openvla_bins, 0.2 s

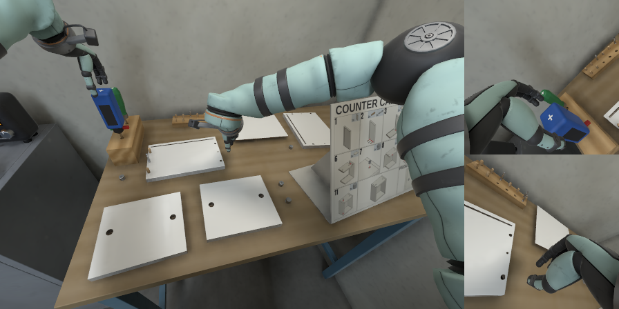R -6 -29 566, -4 73 68, 29 -64 71, 9, tips 12 24 105, 13 55 105, 5 37 62. L -342 -176 464, -4 73 68, 24 67 -71, 66, tips 13 0 105, 18 -78 105, 4 -78 105. Base. Head -14 32. Camera 440, 5 -73 -68

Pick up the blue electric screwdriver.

128 128 128 128 128 128 28 128 128 128 128 128 128 128 128 128 128 137 138 128 128 128 208 128 128 128 128 128 128 128 128 128 128 128 128 128 128
